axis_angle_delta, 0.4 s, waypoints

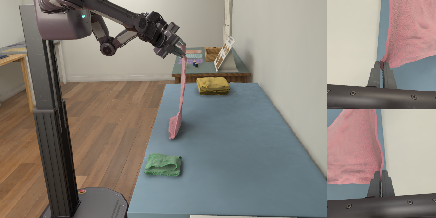R 593 -113 1188, 66 50 -55, 64 0 77, 3. L 592 154 1190, 76 -13 -64, -64 0 -77, 5. Base. Camera 645 -1569 1446, -9 94 -33, 100 8 -4

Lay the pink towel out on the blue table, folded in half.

right position: 12.1 0.0 -9.6; rotation: -0.05 -1.00 -0.07 2.6; gripper: 0.5
left position: 12.1 0.1 -9.7; rotation: -0.02 -1.00 -0.09 3.4; gripper: 0.7
base: 0.0 0.0 0.0
